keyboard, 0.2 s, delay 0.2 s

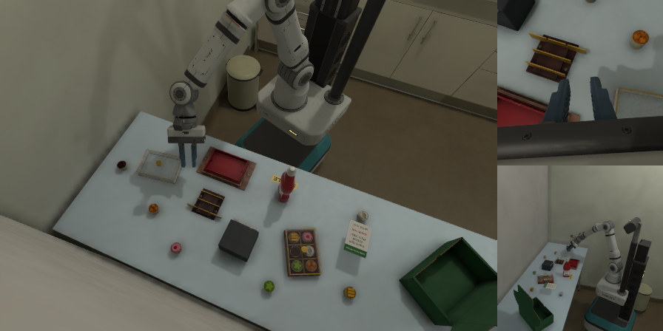R -173 802 429, 0 74 -67, -100 -2 -3, 23. Base. Camera 1618, 2 88 47, 100 -3 0

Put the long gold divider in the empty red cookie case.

> d4 f6 s13 k1 q8 l2
